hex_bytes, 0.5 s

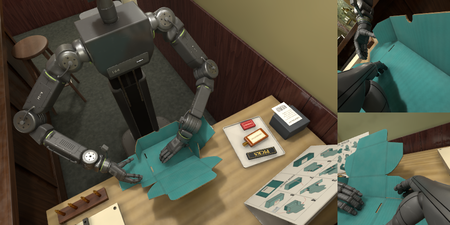R -243 922 370, 73 55 40, 48 0 -88, 81, tips 13 -9 104, 17 89 104, 4 90 106, -11 90 102, -24 88 86. L -72 971 459, 3 100 -9, 90 1 44, 81, tips 12 32 89, 18 -110 89, 3 -112 90, -11 -111 88, -26 -105 69. Base. Camera 1818, -8 81 58, 99 10 0

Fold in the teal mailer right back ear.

798A9D8827BA67A82A0008008008008008008008008008008008008008008008008008008008008008000008008008008008008007FA81180E800800800800800800800800800
